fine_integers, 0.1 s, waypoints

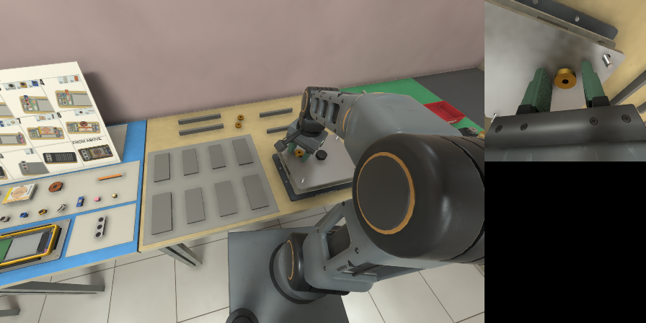R 370 -48 81, 0 0 -100, 76 65 0, 42. Base. Head -4 54. Camera 13 161 548, 58 -4 -81, -7 -100 0
37034,-4757,8141,-13198,-28481,-29,4168,0,0,0,-716,9499

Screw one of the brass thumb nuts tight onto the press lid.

37023,-4755,8145,-13376,-28405,-32,1967,0,0,1,-724,9497
